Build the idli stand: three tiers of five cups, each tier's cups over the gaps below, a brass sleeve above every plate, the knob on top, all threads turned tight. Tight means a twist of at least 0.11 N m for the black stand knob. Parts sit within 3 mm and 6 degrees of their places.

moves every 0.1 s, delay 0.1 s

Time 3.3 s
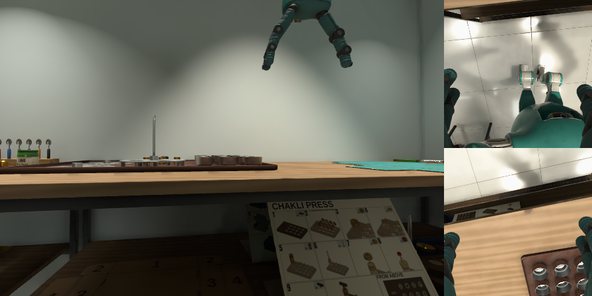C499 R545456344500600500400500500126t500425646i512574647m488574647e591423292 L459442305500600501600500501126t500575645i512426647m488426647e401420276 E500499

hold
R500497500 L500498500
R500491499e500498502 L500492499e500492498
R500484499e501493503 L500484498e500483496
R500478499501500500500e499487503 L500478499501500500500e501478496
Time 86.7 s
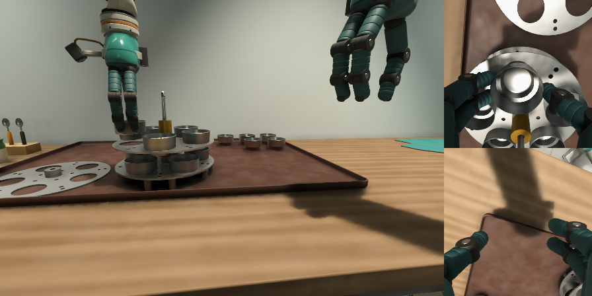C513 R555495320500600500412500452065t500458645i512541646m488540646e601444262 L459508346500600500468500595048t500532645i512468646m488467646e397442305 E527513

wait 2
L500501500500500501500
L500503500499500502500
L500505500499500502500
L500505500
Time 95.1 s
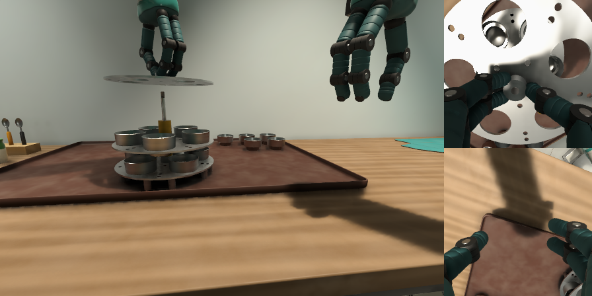C513 R555495320500600500412500452065t500458645i512541646m488540646e601443262 L474485352499600500422500562015t500515645i512484646m488483646e412435313 E527513

hold
hold
L498502501499502498500
L497505501498504497500
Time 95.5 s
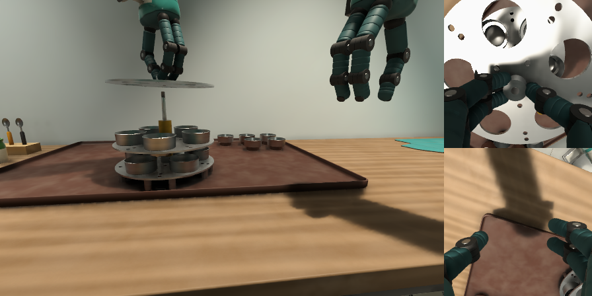C513 R555495320500600500412500452065t500458645i512541646m488540646e601443262 L474485353500600500422500562015t500515645i512484646m488483646e412435313 E527513

L498507501499503498500
L500509500
L500511499
L500512500
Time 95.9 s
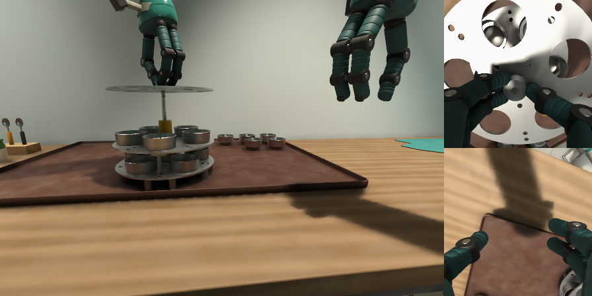C513 R555495320500600500412500452065t500458645i512541646m488540646e601443262 L474489353502600499424503565015t500515645i512484646m488483646e410436313 E527513

L500515500
L500519500
L500520500
L500519500
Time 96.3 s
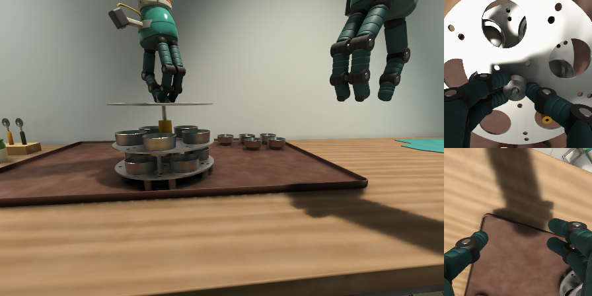C513 R555495320500600500412500452065t500458645i512541646m488540646e601443262 L474497353502600499424503565015t500515645i512484646m488483646e409439313 E527513

L499514500
L500508500
L500503500
L500501500
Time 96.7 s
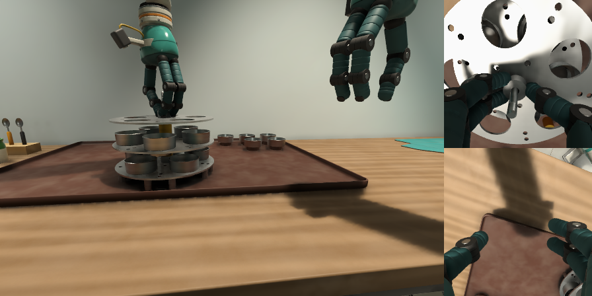C513 R555495320500600500412500452065t500458645i512541646m488540646e601443262 L474502353502600499424503565015t500515645i512484646m488483646e409440314 E527513

hold
hold
R504493498500501500500t500509500i500492500m500492500 Lt500489495i500509497m500511496
R511487494t500512500i500488500m500488500 Lt500499500i500501500m500501500
R526488485500503500500t500502500i500498500m500498500 Lt500501500i500499500m500499500
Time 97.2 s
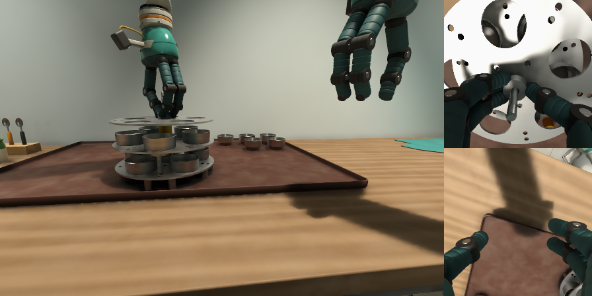C513 R556494319500600500412500452063t500459645i512540647m488539647e601443261 L474503353502600499424503565015t500515645i512484646m488483646e409440314 E527513

R539494477500504500500t500505499i500495499m500495499 Lt500502500i500497500m500497500
R545498474500505500500t500501500i500499500m500499500 L500500500499500500500t500503500i500497500m500497500
R545498474499505500500t500506500i500495500m500495500 Lt500509500i500492500m500492500
R545498474499505500500t500502500i500498500m500498500 Lt500518500i500483500m500484500
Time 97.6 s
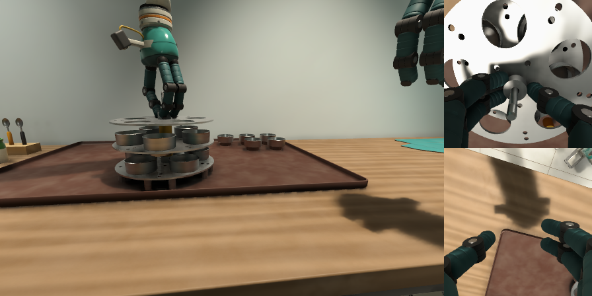C513 R571490311500600501409500457048t500467645i512532646m488532646e613442251 L474503353503600498424503565021t500518645i512481646m488480647e409440314 E527513

R545499474500505500500t500503500i500498500m500498500 L500499499t500521500i500480500m500481500
R545499474500504500500t500507498i500495499m500495499 L499491499t500518500
R545500474500504500500t500502500i500499500m500499500 L496482497501500500500t500510500i500491500
R545500474499505500500t500505499i500496499m500496499 L488475491501500501500t500504500
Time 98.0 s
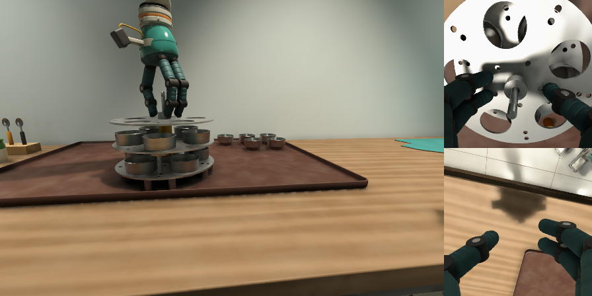C513 R591490299500600501407500464041t500471645i512530646m488529646e625443234 L473501353503600498424503565059t500539645i512463647m488463647e409440314 E527513

R545499474499505500500t500497501i500500501m500501501 L480473485502500502500
R545499474500505500500 L483484487
R545500474500505499500i500501501e508499464 L491497493
R545501474500505499500 L497503497e498498497
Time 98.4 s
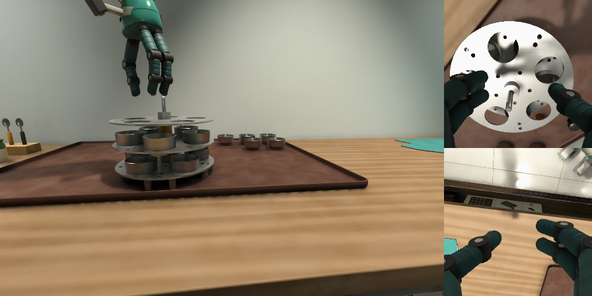C513 R611490288499600500404499471039t500472645i512528646m488528646e632445218 L467491348501600501424501565066t500542645i512460647m488460647e403439309 E527513

R545501475500505500500 L499502499500500501500e501496499
R545501474500505500500
R545502474500504500500
R545502475500504499500
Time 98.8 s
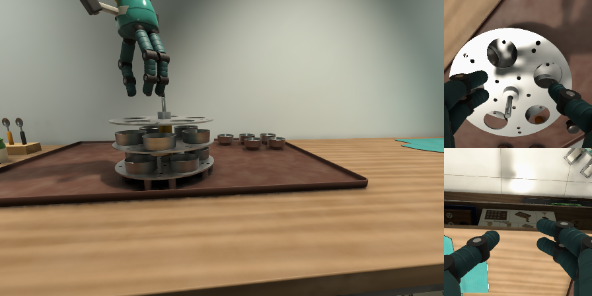C513 R631490276499600500402499479041t500471645i512528647m488529647e634444203 L466492347500600501424500565066t500542645i512459647m488460647e402438308 E527513

R543503476499505499500
R529504483
R515505491500501500500
R506504497
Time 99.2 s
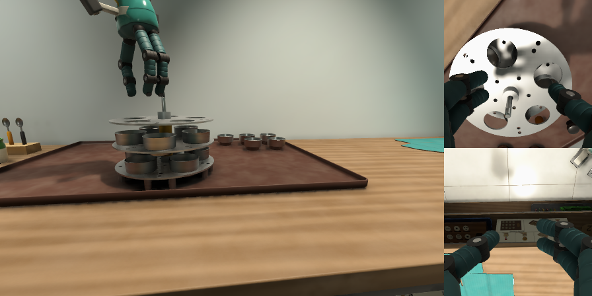C513 R648491266499600500401499484041t500471645i512528647m488529647e635446195 L466492347500600501424500565066t500542645i512459647m488460647e402438308 E527513

hold
hold
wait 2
B500500502
B500500507
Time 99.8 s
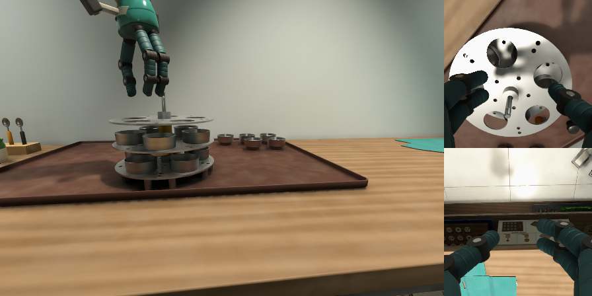C513 R650492265500600500401500485041t500471645i512528647m488529647e635446194 L466492347500600501424500565066t500542645i512459647m488460647e402438308 E527513

B500501514
B501501522
R499500500 B501502529
B501502536
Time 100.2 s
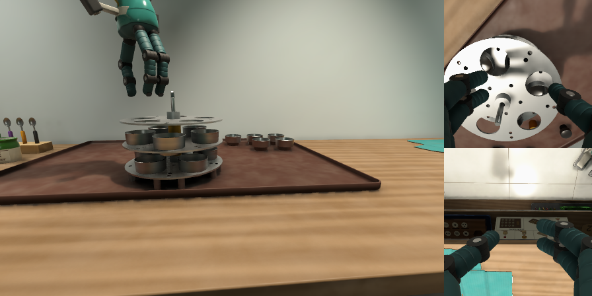C513 R650492265500600500401500485041t500471645i512528647m488529647e635446194 L466492347500600501424500565066t500542645i512459647m488460647e402438308 E527513

B501503543
B502503549
B502504554
L500500501 B502504560
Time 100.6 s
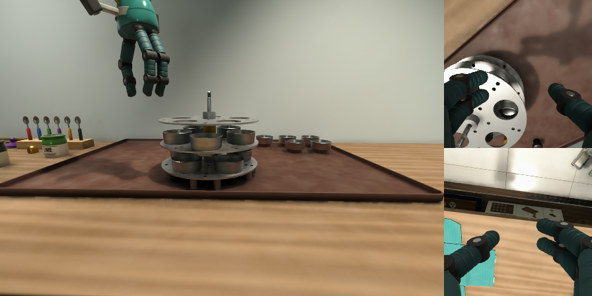C513 R650492265500600500401500485041t500471645i512528647m488529647e635446194 L466492347500600501424500565066t500542645i512459647m488460647e402438308 E527513

B502504565
B502504570
B502505573
B502505576
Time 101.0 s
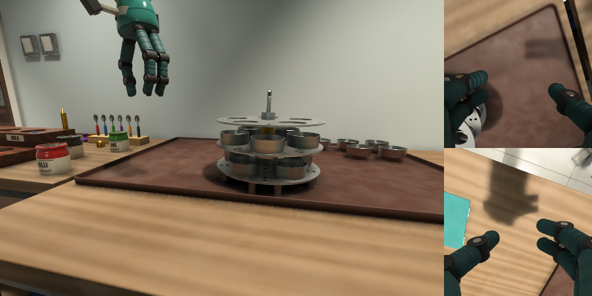C513 R650492265499600500401499485041t500471645i512528647m488529647e635446198 L466492347500600501424500565066t500542645i512459647m488460647e399438305 E527513

B502505578
B502505581
B502505582
B502505582
